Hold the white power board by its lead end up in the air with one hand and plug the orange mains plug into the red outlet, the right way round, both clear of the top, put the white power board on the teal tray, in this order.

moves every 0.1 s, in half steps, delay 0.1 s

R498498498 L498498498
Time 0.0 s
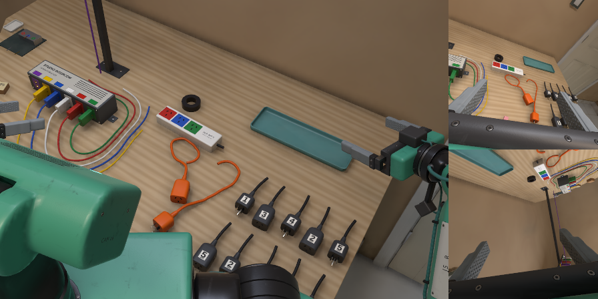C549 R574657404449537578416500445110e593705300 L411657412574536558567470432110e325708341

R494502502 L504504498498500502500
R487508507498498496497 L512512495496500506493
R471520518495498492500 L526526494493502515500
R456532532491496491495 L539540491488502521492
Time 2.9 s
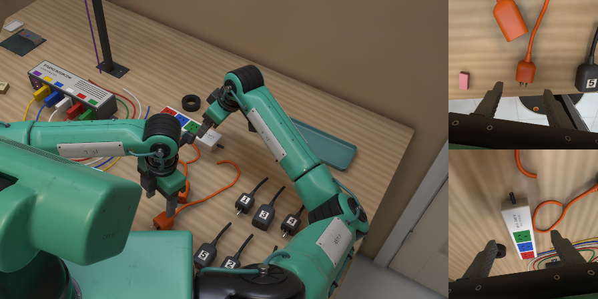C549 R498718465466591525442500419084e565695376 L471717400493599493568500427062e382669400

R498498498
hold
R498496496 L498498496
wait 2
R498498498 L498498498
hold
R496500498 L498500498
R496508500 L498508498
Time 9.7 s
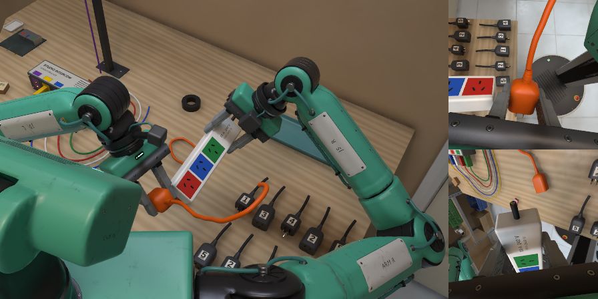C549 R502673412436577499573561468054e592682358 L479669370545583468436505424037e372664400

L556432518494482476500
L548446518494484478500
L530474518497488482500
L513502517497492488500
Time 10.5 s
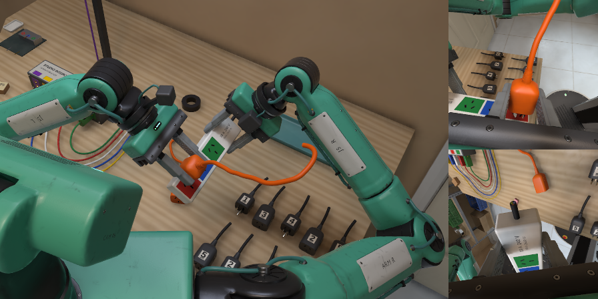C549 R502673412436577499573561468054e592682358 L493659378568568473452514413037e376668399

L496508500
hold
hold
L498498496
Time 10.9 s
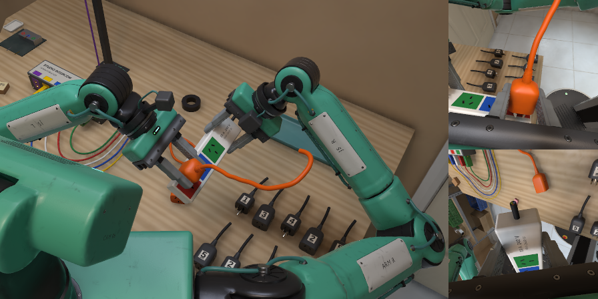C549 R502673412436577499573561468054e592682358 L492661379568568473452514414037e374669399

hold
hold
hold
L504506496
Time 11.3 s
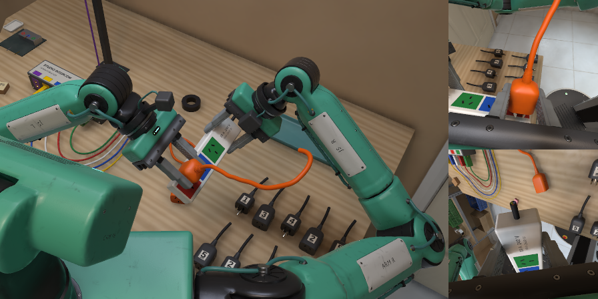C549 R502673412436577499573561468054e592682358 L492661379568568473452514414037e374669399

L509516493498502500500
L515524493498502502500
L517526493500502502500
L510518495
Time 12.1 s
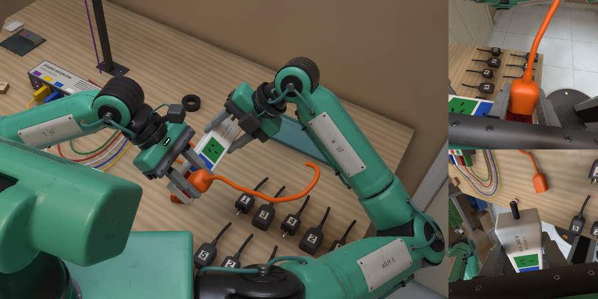C549 R502673412436577499573561468054e592682358 L496668378567569472450513414037e377673398

L494504500
R498496496498500502500 L494504500
L492506501502502500500
L492508501504504498500
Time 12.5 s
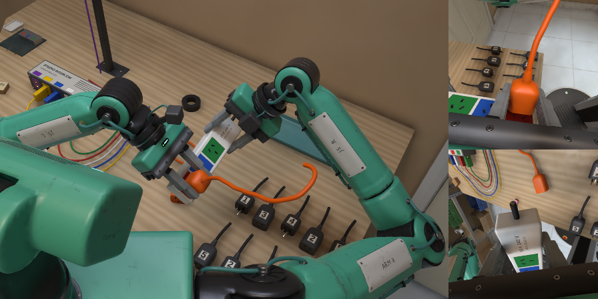C549 R502673412436577500573561468054e592682358 L495669379567569471450513414037e376673398

L492508501504502500500
L492508501506500506500
R500494496 L494508500509500507500
L496504500504502502500
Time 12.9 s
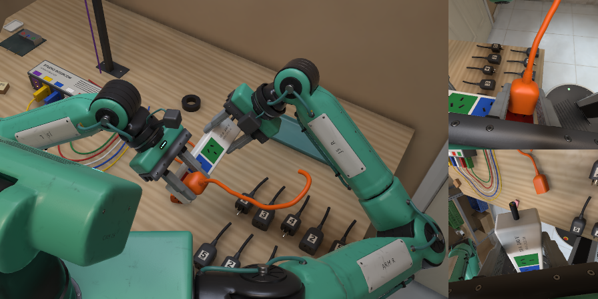C549 R502674412436577501573561468054e593682357 L494671379565571473449516416037e375673397

L494502500495502492500
L492500501493502487500
L492498501493504489500
R500494496 L496498498500502498500
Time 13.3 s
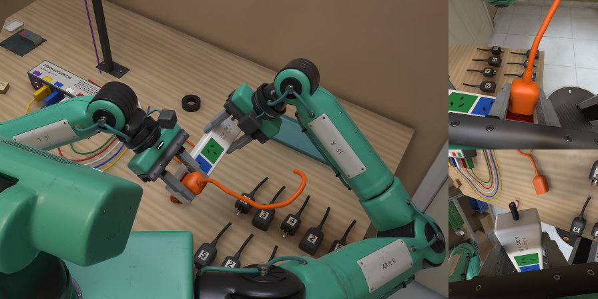C549 R502674412436577501573561468054e593682357 L493671379569567471448517416037e373676396

L498502498504498506500
L498502498505498508500
hold
hold
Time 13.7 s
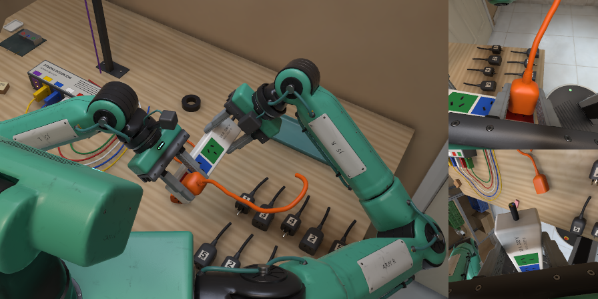C549 R502674412436577501572561468054e593682357 L493672380567569472448517416037e373675397

hold
L498500498502498498500
L498500498504496496500
L496500498500500498500
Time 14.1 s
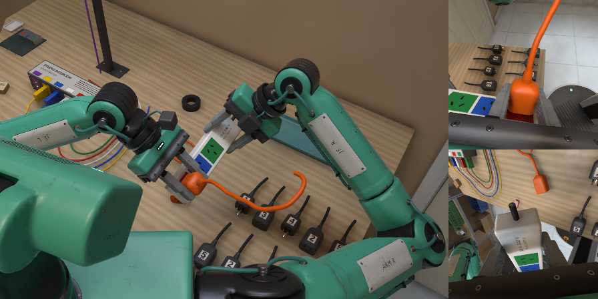C549 R502674412436577501573561468053e593682357 L493672380568568473449518416037e373675397

L496500496498504502500
L496500498496506504500
L496500498496506504500
L496500496502504500500
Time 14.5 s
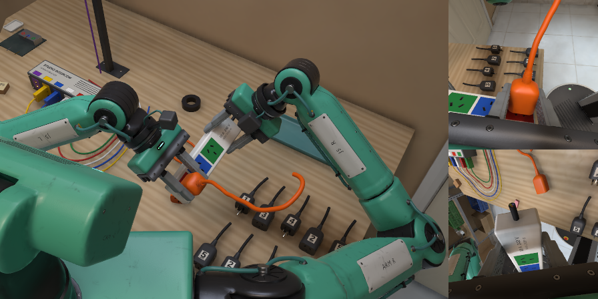C549 R502674412436577501572561468053e593682357 L493672380567569471447517417037e373675397

L496500494508504495500
L496500498506498498500
L496500500498492500500
L498502500500492506500
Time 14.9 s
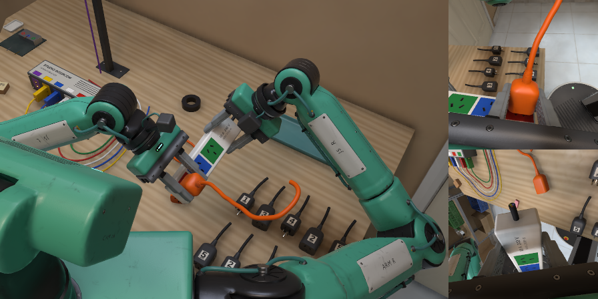C549 R502673412436577501572561468053e593682357 L493672379568569473447520418037e373676396

L498504500503498510500
L496500498496504500500
L492496499487508487500
L492498499493504491500
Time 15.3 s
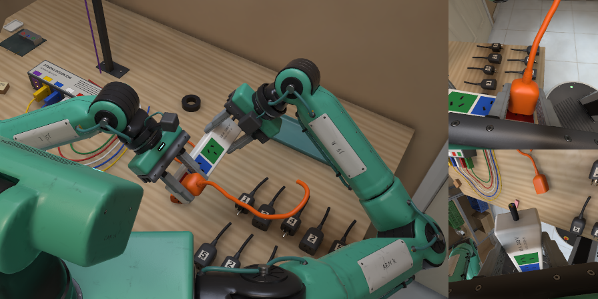C549 R502674412436577501572561468053e593682357 L493673380567569472447518417037e373675397

L496500498504498502500
hold
L500500498502498504500
hold
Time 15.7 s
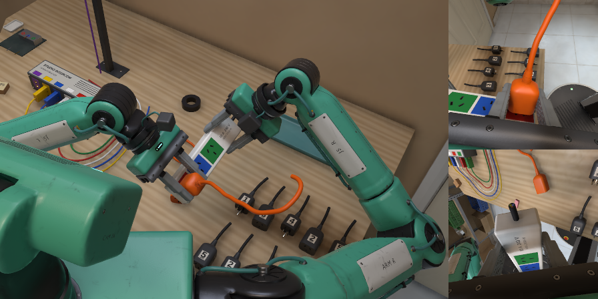C549 R502673412436577501572561468053e593682357 L493673380568568472447519417037e372676396

hold
hold
L496498498500500500519
hold
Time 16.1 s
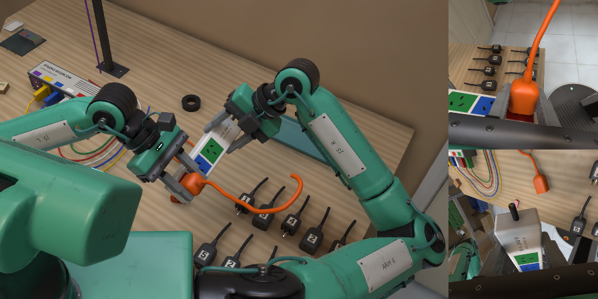C549 R502673412436577501572561468053e593682357 L493673380567569472447519417038e373676396

hold
hold
L498498496500500500507
L492494499
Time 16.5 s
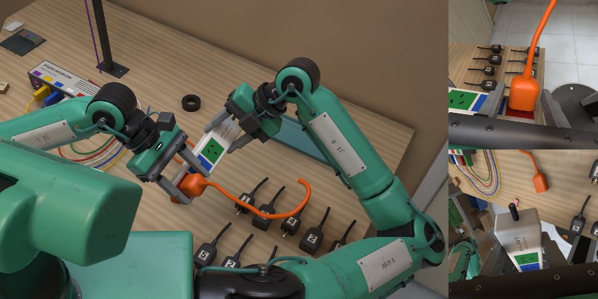C549 R502673412436576499573561468053e592682358 L493673380567569472447519417063e372676396

L484490503498502498526
L469490515491504487500
L458492521486504475518
L456494522484504473500
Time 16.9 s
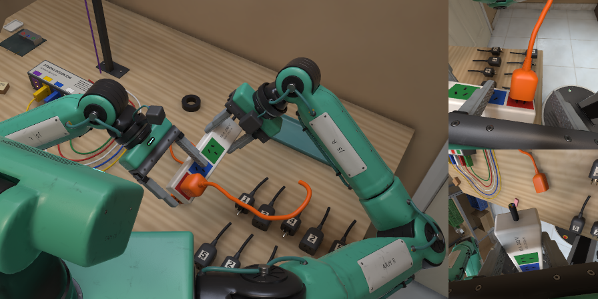C549 R502673412436576499573561468053e592682358 L488671382571563468447518417099e369678395

L467494517486506477500
R502496496498498500500 L481498512504512480500
L490500505528520480500
L496498500554532474500
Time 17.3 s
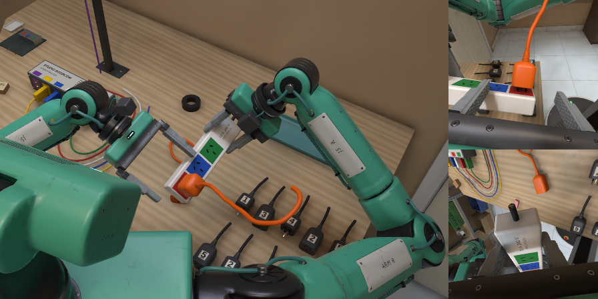C549 R502673412436577500573561468054e593682357 L483671386578550461444526422102e362688388

L498498496571544464500
L500498496579550462500
L498498498581552461500
L498500498581552461500
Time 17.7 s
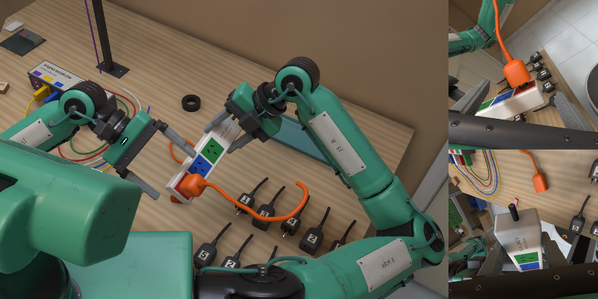C549 R502673412436577499573561468054e592682358 L483671386578550462438572468102e363691386

L498498498579552460500
L500498496567544464500
L500500496552532474500
L498498498531518485500
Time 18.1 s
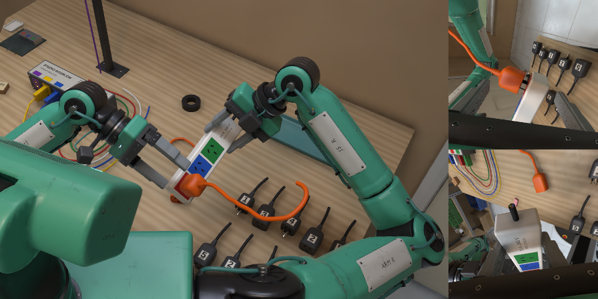C549 R502673412436577499573561468054e592682358 L483671386578550462460586530102e366695385

L498496498512508495500
L498498498
L498500496500500500500
hold
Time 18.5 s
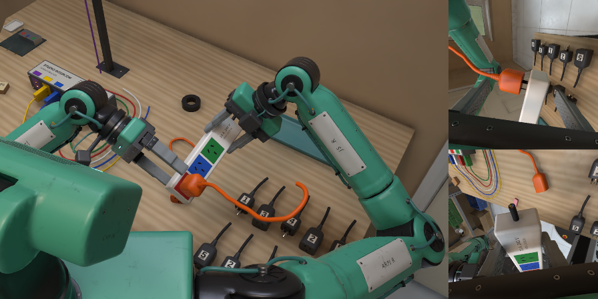C549 R502673412436577499573561468054e592682358 L483671386578550462466585541102e366695385

L502500496
L508504495500500500497
L517510491
L523514488
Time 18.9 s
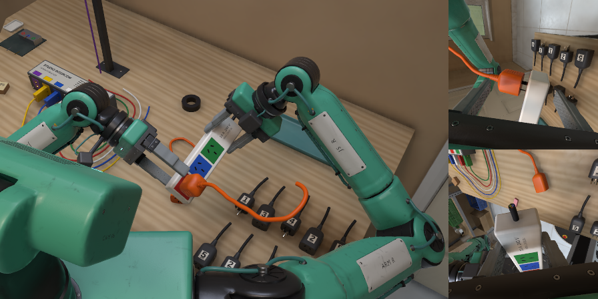C549 R502673412436577499573561468054e592682358 L484672385578550462466585541099e367695385

L521514488
L515510491500500498460
L506506494500500498460
L500502498500498500460
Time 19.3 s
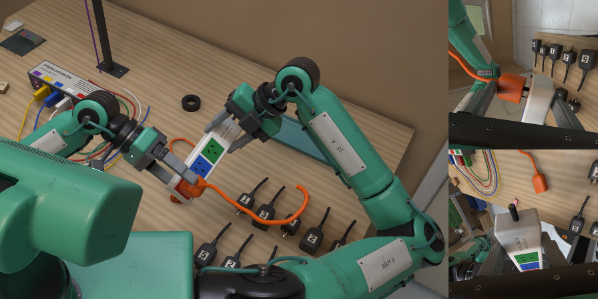C549 R502673412436577499573561469054e592682358 L488674383578549461467585541080e370697385

L498502500502498502460
L498502500502500502460
L498502500502500502460
L498502500502498502460
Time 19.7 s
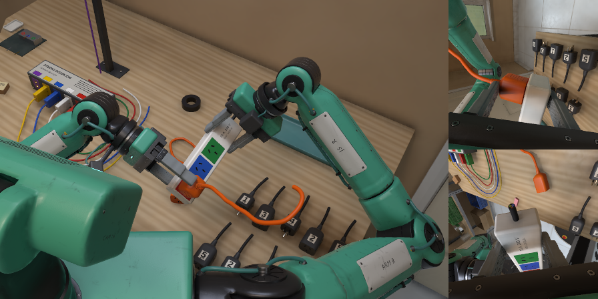C549 R502673412435576499573561470054e592682358 L488675383578548461467585541073e369698384

L498502498500498502460
hold
hold
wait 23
L500500500502498504521
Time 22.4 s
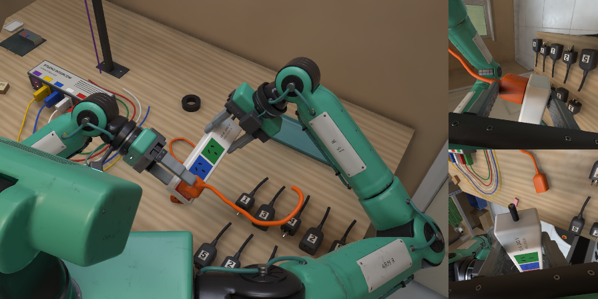C549 R502673412436576499573561470054e592682358 L488675383579548461468586540073e369698384

hold
hold
hold
L496498496
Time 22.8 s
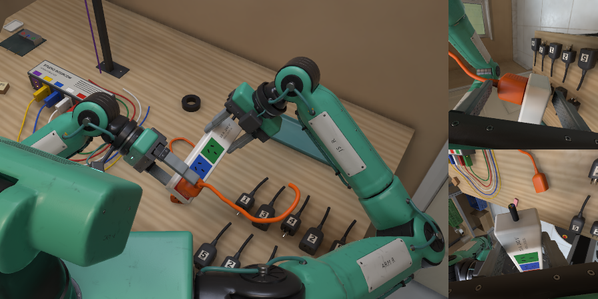C549 R502673412436577499573560468054e592682358 L488675384578549462466585541094e369698384

L490494499
L484490503
L469484509
L453478512
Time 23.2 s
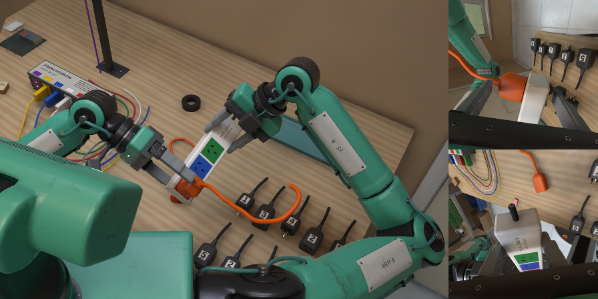C549 R502673412436577499573561468054e592682358 L486674384578550462466585541094e368697384

R504500504498504500500 L435472509
R513506511494510500500 L420472504
R530516522490518503500 L409478495
R545524535486526503500 L405482488
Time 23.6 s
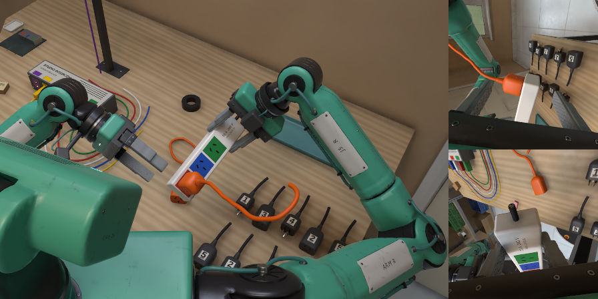C549 R504675414436576500571560463054e593682357 L471669387578550463466585541094e358695382

R558532546480536502500 L413484485500502500500
R567540555478542502500 L425486488
R573544558478544502500e510504477 L445490490
R575542560478544502500 L467494493
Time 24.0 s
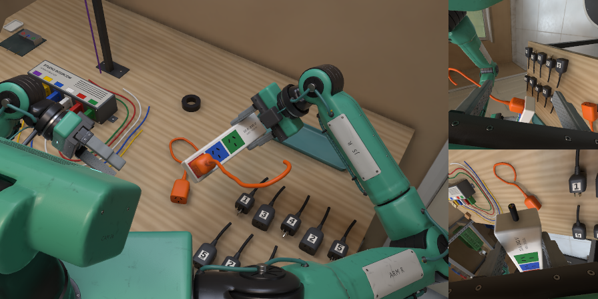C549 R517683425435576507556554437054e597681350 L454666384578550463466585541094e344694376

R575542560476546502500 L484498495
R575542560476546502500
R575544558476544502500
R575542558478544502500
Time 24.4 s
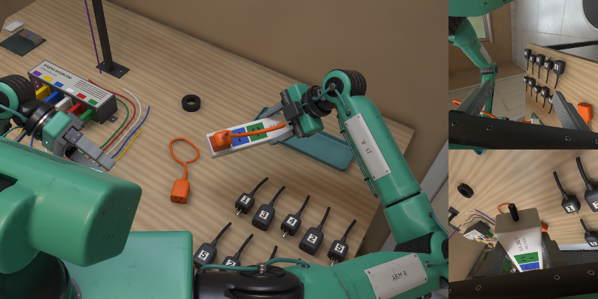C549 R534693438438577515531541414054e598681348 L451666384578550462466585541094e340693373

R573542558478544502500
R573542558478546502500
R573542558478546502500
R575542558478544502500
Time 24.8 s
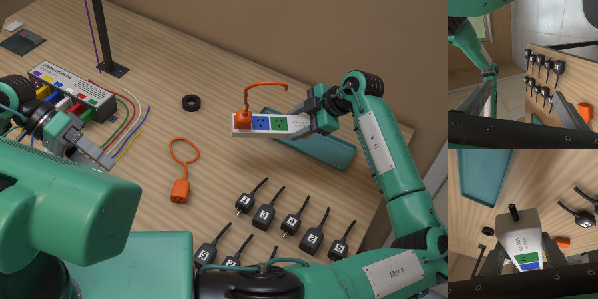C549 R550703451444580522499525403054e597681350 L451666384578550462466585541094e340693373

R573542558478544502500
R569542555478544502500
R558546546480540502500
R545552537484536501500
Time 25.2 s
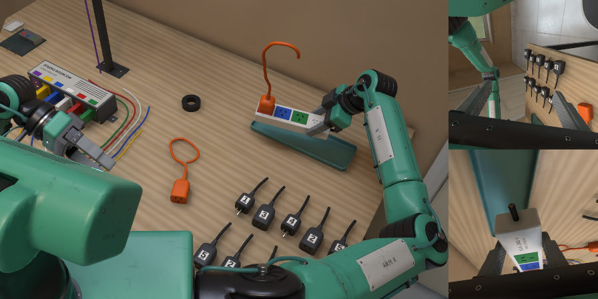C549 R566714463451584525467509406054e593681356 L451666384578550462466585541094e340693373

R528552524486530501500
R513546511490524501500
R504532504494516500500
R498522500496508502500
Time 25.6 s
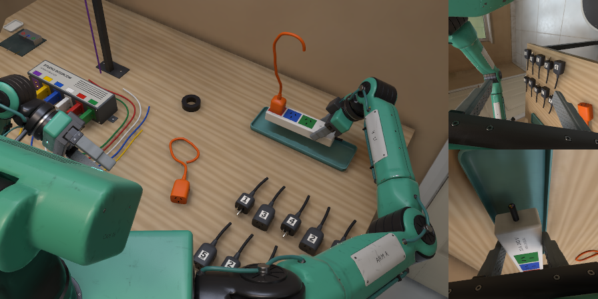C549 R572726468456586526448499414054e590683360 L451666384578550462466585541094e340693373

R496508498500504502500
hold
hold
hold
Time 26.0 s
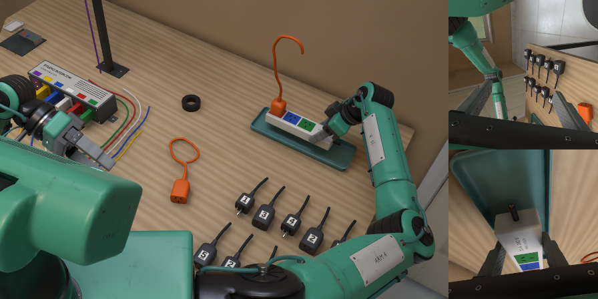C549 R572728468457586526446499416054e589684360 L451666384578550462466585541094e340693373

hold
hold
R498494498
hold
hold
R498494498
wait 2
R498502498
R498508498
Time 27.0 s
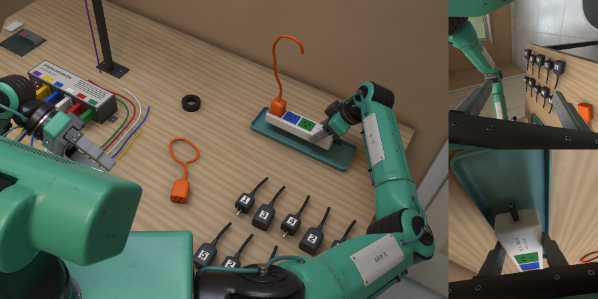C549 R572728468457586526446498416054e589684360 L451666384578550462466585541094e340693373

R498518498502498502500
R500522498
R500520498
R498512498
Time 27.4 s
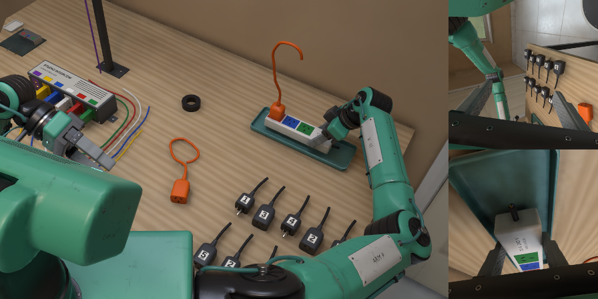C549 R572733468456586526447499415054e588686360 L451666384578550462466585541094e340693373

R498506498e489510511
R498502498
hold
hold
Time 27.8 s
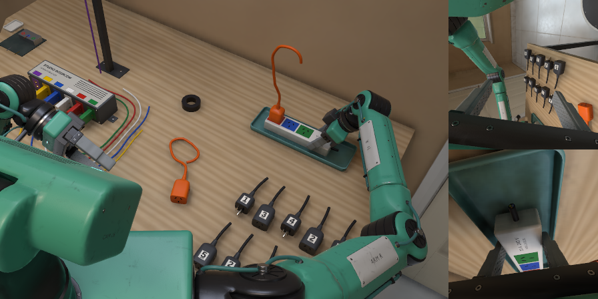C549 R572735468456586526447499415054e587687361 L451666384578550462466585541094e340693373

hold
R498498498
R498500498
R498496498
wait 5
R498496498500498500510
R498496498500498500507
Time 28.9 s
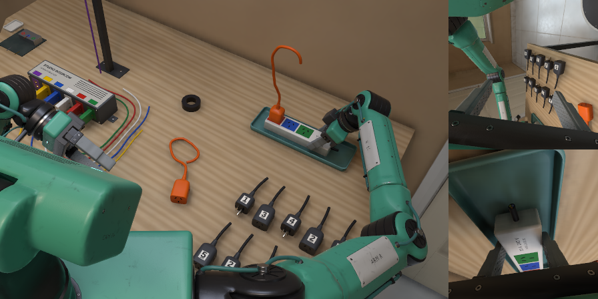C549 R572735468456586526447499415054e587687361 L451666384578550462466585541094e340693373

hold
hold
hold
R500494496
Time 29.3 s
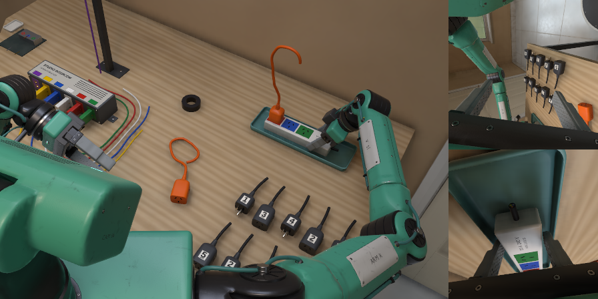C549 R572735468456586526448499415061e587687361 L451666384578550462466585541094e340693373

R502488496
R504478494
R503466490500500500504
R503452482
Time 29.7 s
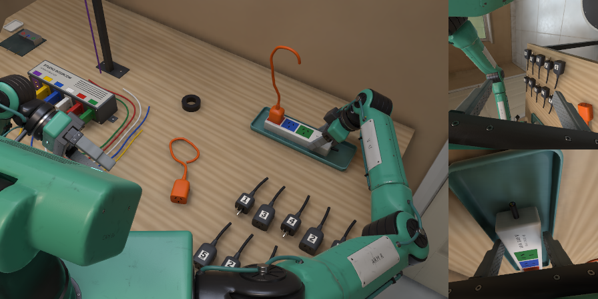C549 R573733468456586526447499415061e588686360 L451666384578550462466585541094e340693373

R504440472500500500508
R499430462
R494426454500500500507
R492430454
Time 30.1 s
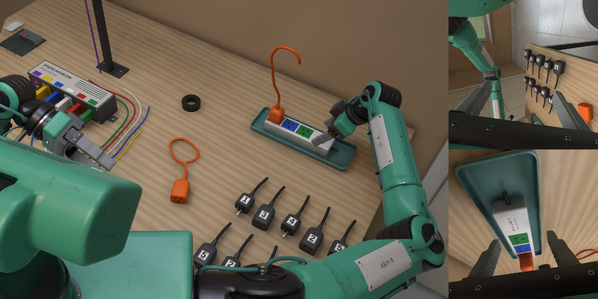C549 R573721463456586526447499415073e594683355 L451666384578550462466585541094e340693373

R493438460
R494456470
R494472480
R497484490
